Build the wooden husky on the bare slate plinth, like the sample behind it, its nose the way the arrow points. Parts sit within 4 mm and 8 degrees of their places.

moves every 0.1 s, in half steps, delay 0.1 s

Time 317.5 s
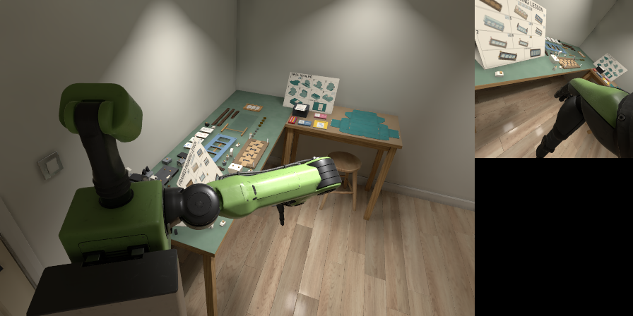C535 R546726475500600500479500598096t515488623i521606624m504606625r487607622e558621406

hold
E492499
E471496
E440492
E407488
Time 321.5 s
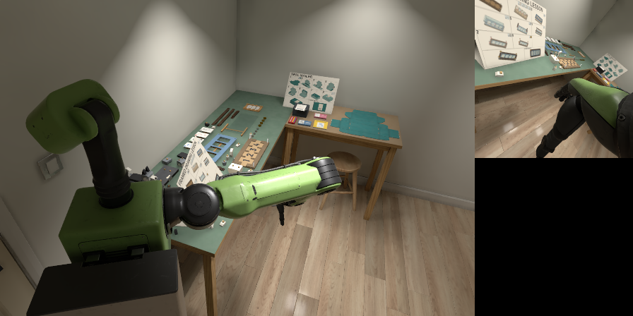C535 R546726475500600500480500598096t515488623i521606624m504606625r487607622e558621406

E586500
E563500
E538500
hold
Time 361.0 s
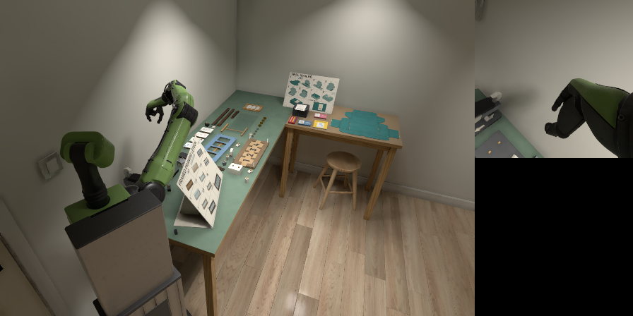C535 R392673583484599503402484512016t515525624i515568625m506544574r490540566e446631514

hold
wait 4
B498500497
B491500488
B479500474
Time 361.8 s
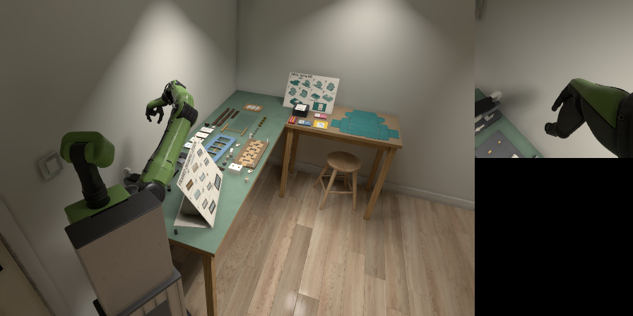C535 R394674583484599503402484513016t515525624i515568625m506544574r490540566e448631512

R508496494 B467501459
B458502445
B451503436
R502498498 B445504431
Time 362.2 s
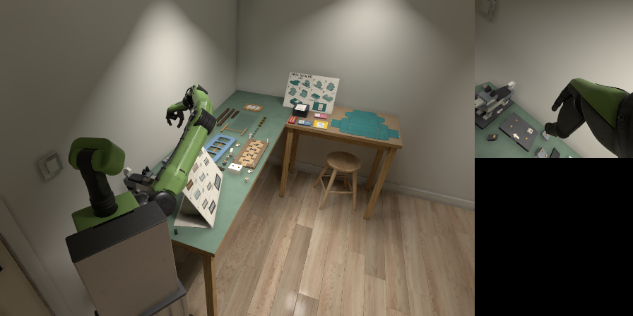C535 R426673571484599505405484525016t515525624i515568625m506544574r490540566e465631499

R500498498 B441504428
B441504427
B443504429
B447504433
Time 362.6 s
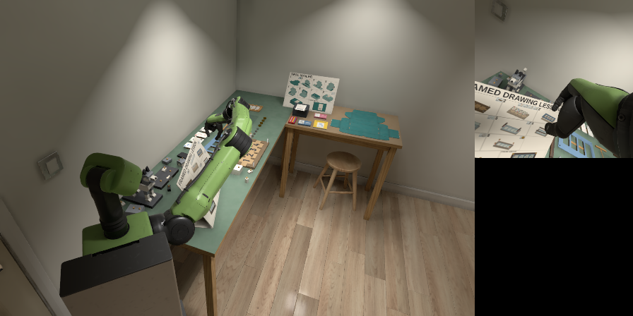C535 R476673542486599509412483545016t515525624i515568625m506544574r490540566e499631464

B454503443
B463502454
R494502505 B473501467
B484501481
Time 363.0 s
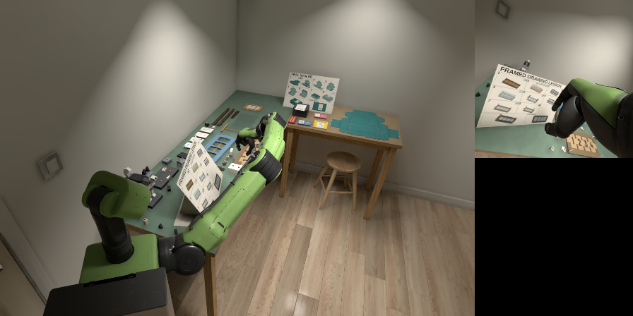C535 R509673513487599511421483559016t515525624i515568625m506544574r490540566e520631430

R495502507
R493502508
hold
hold
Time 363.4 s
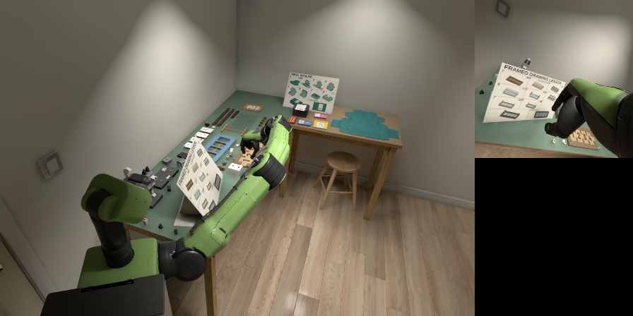C535 R512673511488599511422484560016t515525624i515568625m506544574r490540566e523631423

R502498495
hold
hold
hold
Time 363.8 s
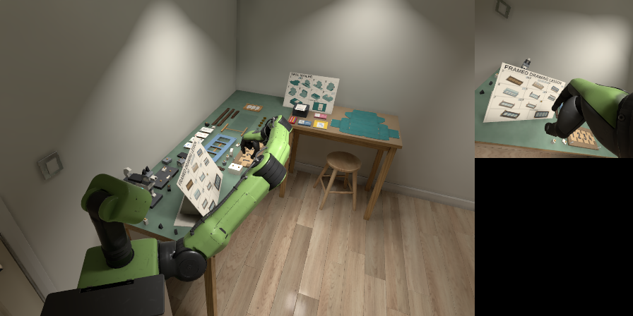C535 R512673510488599511422484560016t515525624i515568625m506544574r490540566e523631423

hold
hold
R506524508506504503500
R512554519512508505500
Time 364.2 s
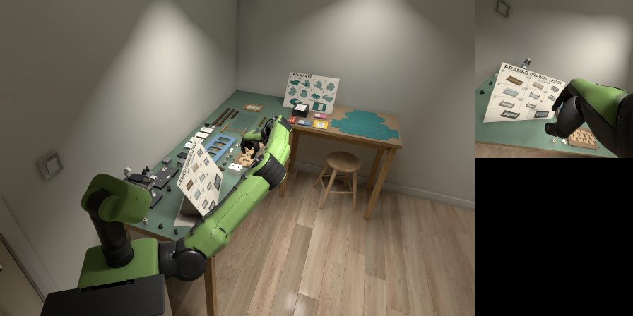C535 R512675511487598513423482561016t515525624i515568625m506544574r490540566e524632423

R519582524517510507500
R520598526523514509500
R514606522525518509500
R507608517524522508500
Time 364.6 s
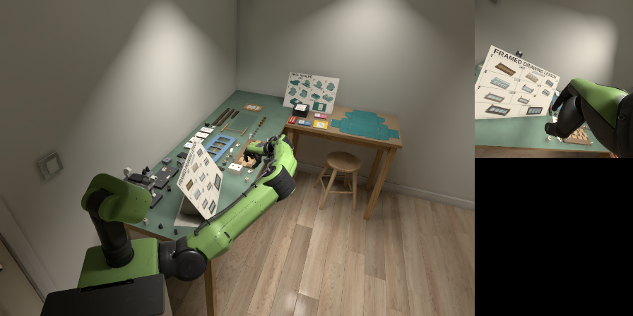C535 R516692516484595526429470564016t515525624i515568625m506544574r490540566e531639420

R501606511522524504500
R496602505522524502500
R492598497519526501500
R485592490516528501500
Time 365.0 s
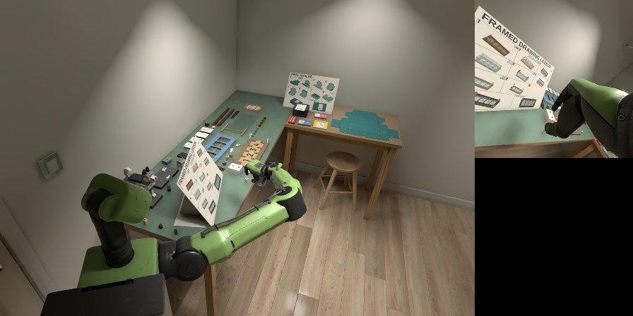C535 R516714518486589544442457569016t515525624i515568625m506544574r490540566e541655415

R480586483513528500500
R475578475511528499500
R473570469508528498500
R469564462505530497500
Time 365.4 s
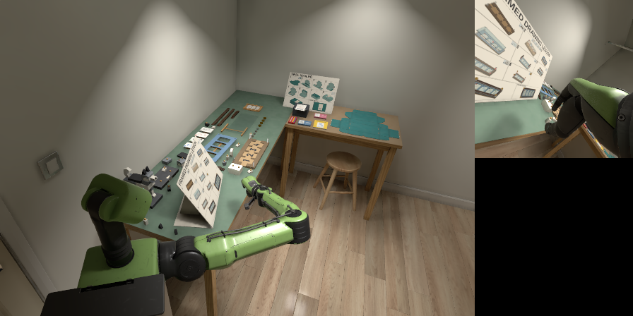C535 R512731514496585553457451575016t515525624i515568625m506544574r490540566e547673408

R467558454503530496500
R466550448498528496500
R465544442495528496500
R463536438494526497500
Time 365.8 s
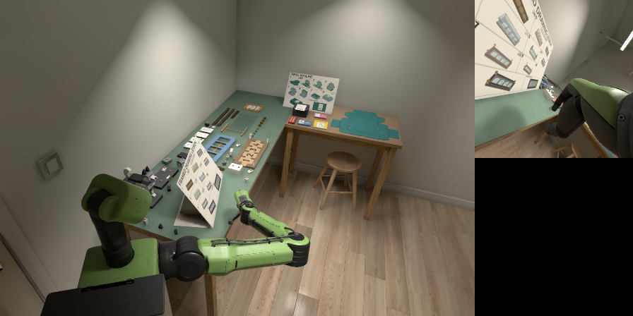C535 R505743504509584553472451582016t515525624i515568625m506544574r490540566e548692401

R470524448495520498500
R481516465495514498500
R492508481
hold
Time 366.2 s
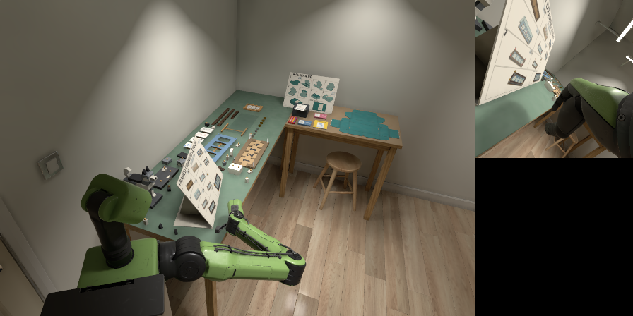C535 R500748494518586548483454587016t515525624i515568625m506544574r490540566e545708394

hold
hold
hold
hold
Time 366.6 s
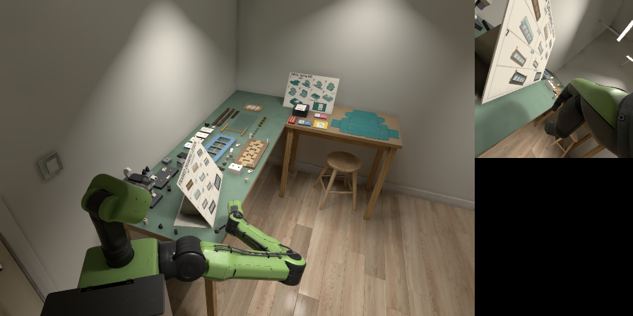C535 R500748494518586548483454587016t515525624i515568625m506544574r490540566e545708394

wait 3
B497500502
B490500507
B479500516
B466499528
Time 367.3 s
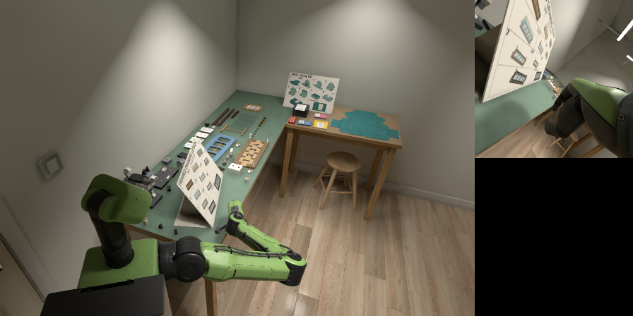C535 R501749492518586548483455588016t515525624i515568625m506544574r490540566e546707391

B456498541
B448497547
R498500501 B441496550
B435495553
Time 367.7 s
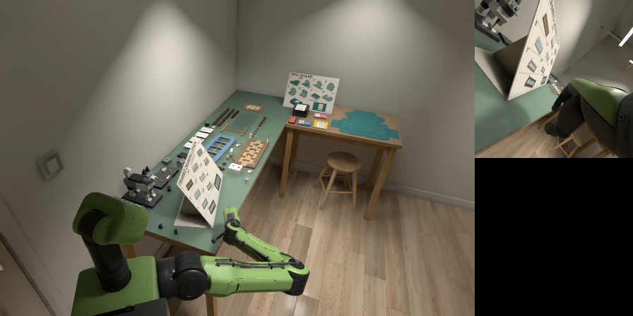C535 R492748479513586550475455585016t515525624i515568625m506544574r490540566e547708382

B433495552
B432495550
B433495548
B437495545
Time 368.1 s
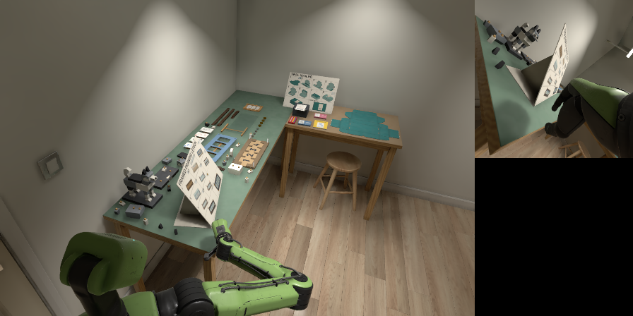C535 R482748462507586551464454581016t515525624i515568625m506544574r490540566e548709374

B443495539
B451496531
R500500502 B460497523
B470497515
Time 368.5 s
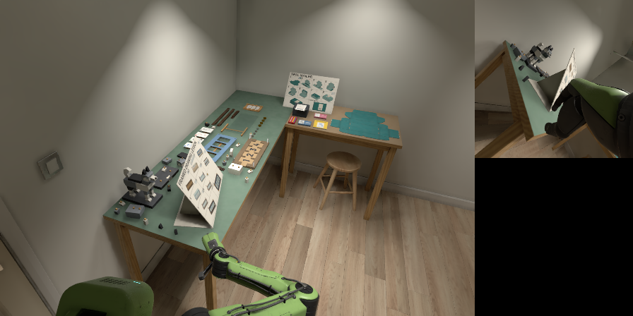C535 R474748444500586552454454576016t515525624i515568625m506544574r490540566e551709365

R500502502 B481498509
B494498502
B505498507
B514498522
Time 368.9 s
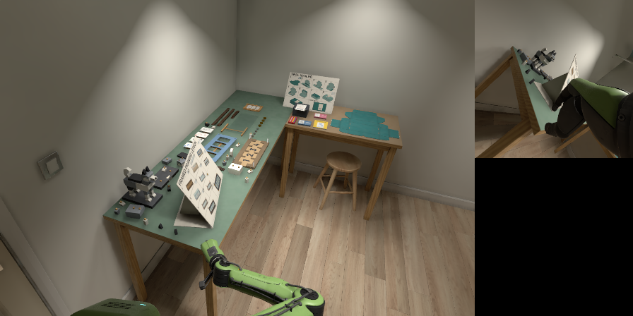C535 R475748437499586552452454575016t515525624i515568625m506544574r490540566e553708362

R496502502 B521499542
B529500558
B535501570
B540501578
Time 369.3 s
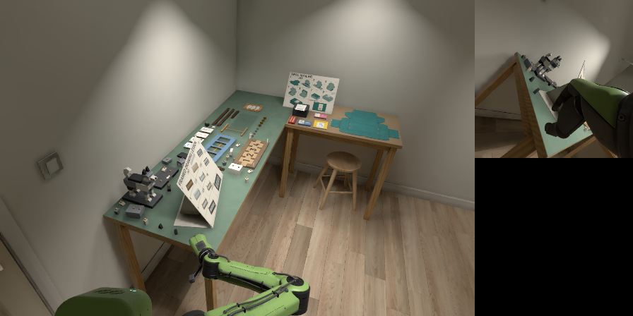C535 R453748445493586551445454570016t515525624i515568625m506544574r490540566e535708381

R496500500 B544502584
B546503588
B546504588
B544504584
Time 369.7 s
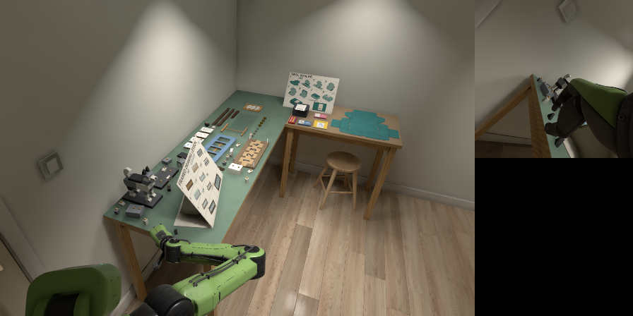C535 R405748454482586548431454556016t515525624i515568625m506544574r490540566e499709409

B541503577
B537503567
B531503557
B523502543
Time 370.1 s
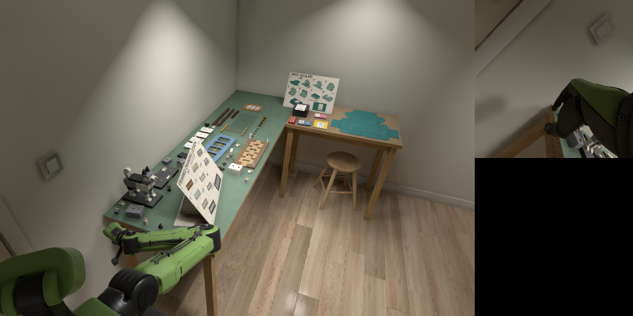C535 R366748453474586545422454543016t515525624i515568625m506544574r490540566e472708424

R503498499 B514502527
hold
R506498501
hold
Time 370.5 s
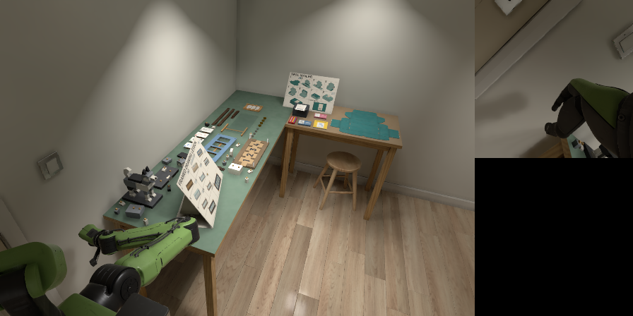C535 R347748450471586542418455535016t515525624i515568625m506544574r490540566e455708430

hold
hold
hold
hold
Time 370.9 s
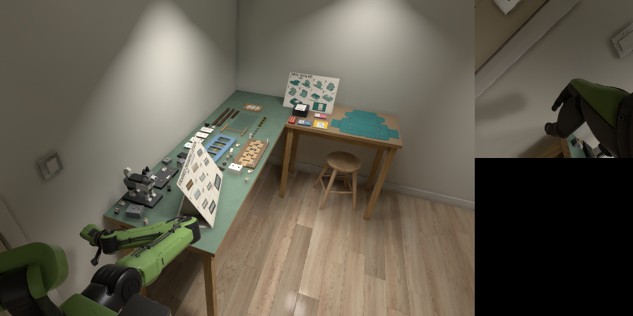C535 R348748450471586542418455536016t515525624i515568625m506544574r490540566e456707430

R500492522500508504500 B500500500
R497486550501518507500
R497480571499528511500
R500476583497534514500
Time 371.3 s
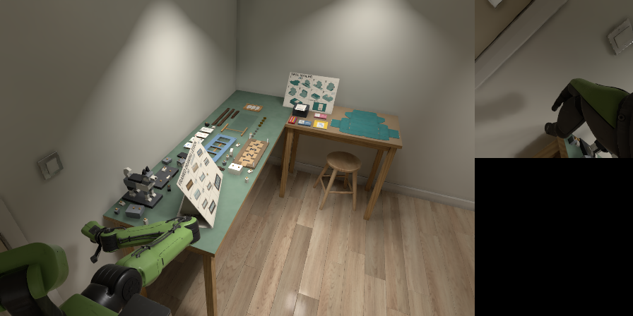C535 R348747457472585544424452543016t515525624i515568625m506544574r490540566e454709430

R502472587497536514500
R506472584496536516500
R508472581496536516500
R509474579493534517500
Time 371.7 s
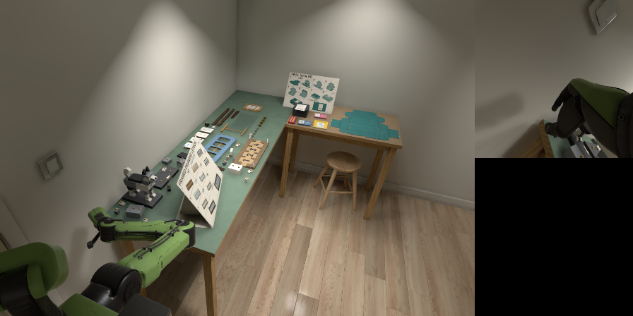C535 R349742473474584548440447560016t515525624i515568625m506544574r490540566e451712430

R510476575493534517500
R513478570492534516500
R513478566491534518500
R515480562491534518500
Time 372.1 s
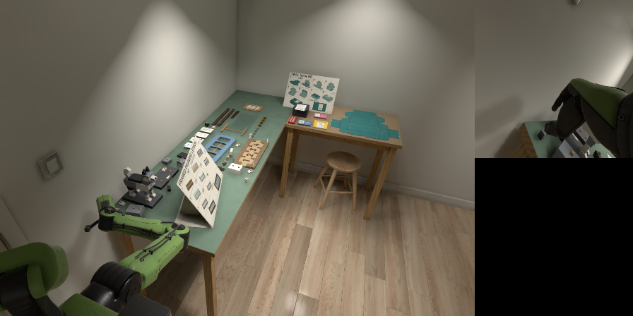C535 R351738490477584550467445577016t515525624i515568625m506544574r490540566e442719429

R518486557489532517500
R518490552489532517500
R516494547486532518500
R515496544485532519500
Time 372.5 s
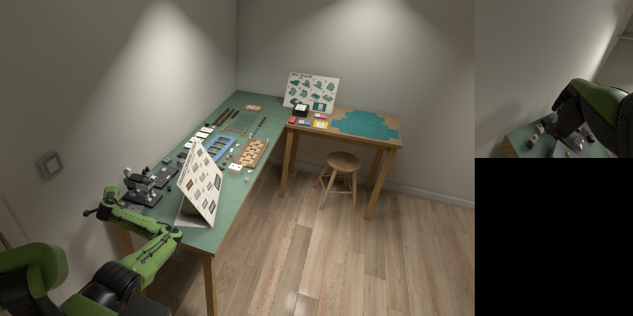C535 R354736501477585548490449586016t515525624i515568625m506544574r490540566e436721430

R513502540485530519500
R511506535484528519500
R508512529482528518500
R505518525482528518500
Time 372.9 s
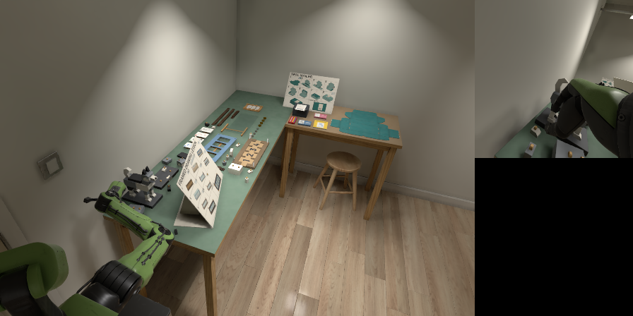C535 R356737510475587542520462590016t515525624i515568625m506544574r490540566e424722430

R502524522479528518500
R499528515480526517500
R498524508485520512500
R496518503491512509500
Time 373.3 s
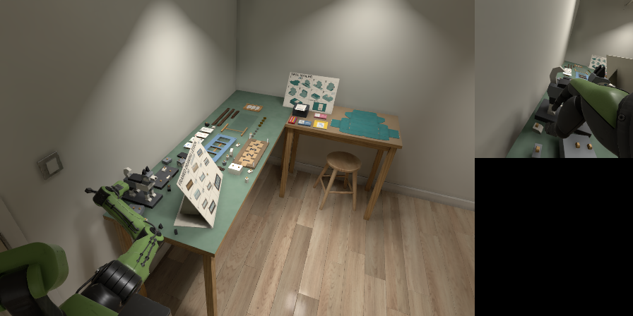C535 R355742514471590534541479589016t515525624i515568625m506544574r490540566e415722429

R497508501495506504500
hold
hold
hold
